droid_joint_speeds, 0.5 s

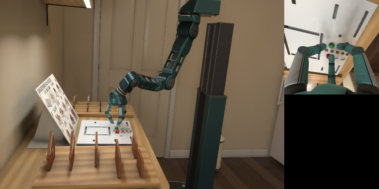R joints -39 23 81 -31 -79 -128, 484 254 63, 0 1 -100, -97 25 0, 34, tips 0 -25 153, 22 13 153, -22 13 153. Torso joints 788. Base. Camera 535 1540 513, -13 -97 -22, -99 12 7

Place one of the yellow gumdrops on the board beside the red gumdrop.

[0.31, -0.10, 0.38, -0.15, -0.49, 0.21, 0.76, 0.000, 0.000, 0.000, 0.000, 0.000, 0.000, 0.000, 0.000, 0.000, 0.000, 0.000, 0.000, 0.000]
